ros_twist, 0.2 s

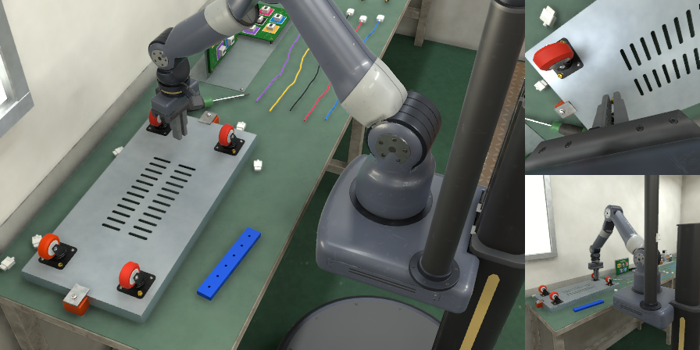R 561 -43 51, 0 0 -100, 21 98 0, 8. Base. Camera -57 944 1049, 27 -66 -70, -92 -39 0

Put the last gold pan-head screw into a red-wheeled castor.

twist: {linear: {x: 0.153, y: -0.096, z: -0.027}, angular: {x: 0.00, y: 0.00, z: 0.00}}
gripper: {position: 0.000}
cmd_vel: {linear: {x: 0.000, y: 0.000}, angular: {z: 0.00}}
